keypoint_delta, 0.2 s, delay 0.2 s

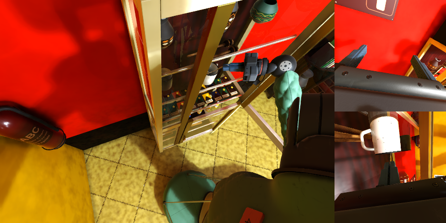R 269 539 453, -92 31 22, -20 8 -98, 2. L -512 156 67, -5 7 100, 100 -5 5, 110. Camera 1743, 2 91 40, 100 -2 0

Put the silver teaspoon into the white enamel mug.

R485501505510525496512525505 L500500500
